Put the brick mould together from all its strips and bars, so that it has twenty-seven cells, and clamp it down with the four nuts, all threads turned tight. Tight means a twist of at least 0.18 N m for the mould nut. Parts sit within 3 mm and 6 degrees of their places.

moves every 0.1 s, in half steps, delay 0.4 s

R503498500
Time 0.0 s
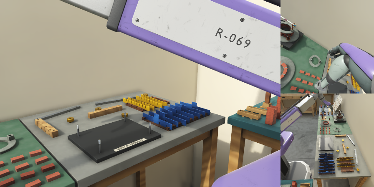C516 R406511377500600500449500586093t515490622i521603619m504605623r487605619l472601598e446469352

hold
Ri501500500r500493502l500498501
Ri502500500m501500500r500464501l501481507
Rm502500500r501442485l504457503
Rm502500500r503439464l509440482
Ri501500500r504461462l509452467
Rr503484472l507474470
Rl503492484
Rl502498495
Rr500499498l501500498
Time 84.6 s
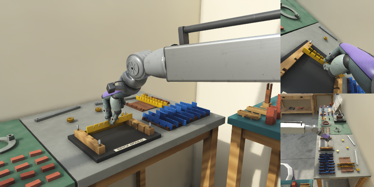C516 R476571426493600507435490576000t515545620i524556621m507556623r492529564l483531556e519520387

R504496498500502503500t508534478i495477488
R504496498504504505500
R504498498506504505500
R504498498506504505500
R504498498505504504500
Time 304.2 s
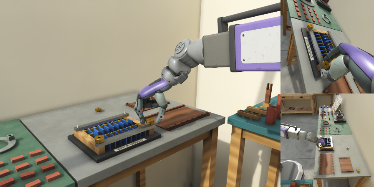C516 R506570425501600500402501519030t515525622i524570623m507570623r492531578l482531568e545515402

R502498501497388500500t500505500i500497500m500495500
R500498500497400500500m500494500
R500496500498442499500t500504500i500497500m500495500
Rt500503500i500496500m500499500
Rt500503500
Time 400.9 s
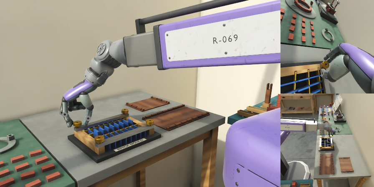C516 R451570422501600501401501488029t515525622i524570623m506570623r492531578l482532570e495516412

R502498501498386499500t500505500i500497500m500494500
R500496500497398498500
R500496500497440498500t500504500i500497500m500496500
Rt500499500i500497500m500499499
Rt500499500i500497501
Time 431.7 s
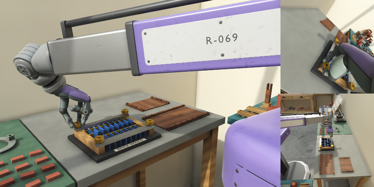C516 R450570423499600501580500559015t512532622i524560622m505564623r493529564l483531557e455516391

Rt503509497i499500500m499496498l501500500
Rt501503500i500499500m500499500r500500499l501500500
Rt499500500m501500500r500500501l500500501
Rt499500500i500498500r499500500l500500501
Rt500500499i500499500m500501500r499500500
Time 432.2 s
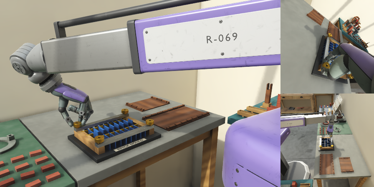C516 R450570423500600500591500542016t515531622i523559622m507565623r493529564l483531557e449516397

Rt500500499i500501500r500500499
Rt500498500i500503501m500504500
Rt500495500i500510501m500506500r500500503l500500502
Rt500494500i500515501m500507500r499501506l500501509
Rt500496500i500508500m499503500l499501507
Rt500499500i500502499l500500504
R503494500m500498500r500501503l500500505
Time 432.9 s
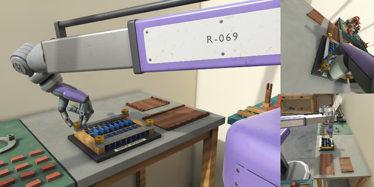C516 R450570423500600500591500542021t515528622i524561623m507567623r492529565l483531557e449516397

R503480500500498500500t500501500m500498500r500501503l501500505
R503460500t500499500i500502500m500501500r500501503
R502432501500496500500t500495500i500505500m500505500r499501503
R502412501500494500500t500491500i500508500m500508500l500501502
R503406500500490500500t500489500i500510500m500510500r500500502l500501502
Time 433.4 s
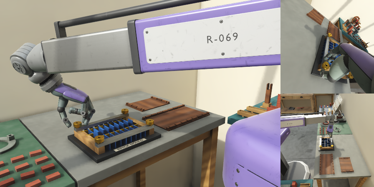C516 R450570423500600500591500542034t515523622i524572623m506573623r492530572l482531564e449516397

R501412498500490500500t500489500i500511500m500511500r500500501
R503434500500492500500t500489500i500511500m500511500l500501502
R503458500
R502478501500498500500
hold
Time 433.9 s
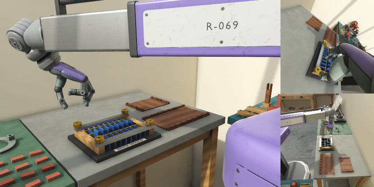C516 R450552423500600500588500547049t515516622i524579623m507579623r491531577l482531569e450501396

R503496500
hold
R503498500
hold
hold
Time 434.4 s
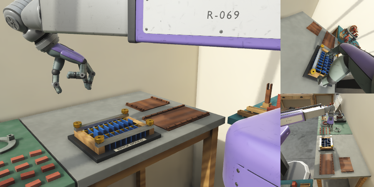C516 R450542423500600500586500550070t515505622i524590623m507590623r491532578l482532570e450493395

hold
hold
hold
hold
hold
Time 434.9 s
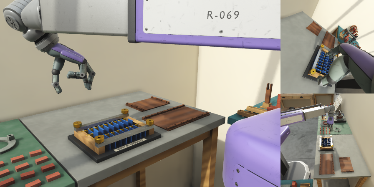C516 R450542423500600500586500550070t515505622i524590623m507590623r491532578l482532570e450493395

hold
hold
hold
hold
hold
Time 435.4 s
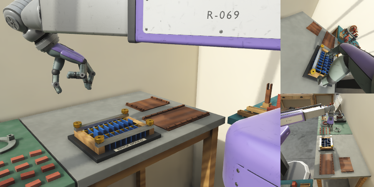C516 R450542423500600500586500550070t515505622i524590623m507590623r491532578l482532570e450493395

done
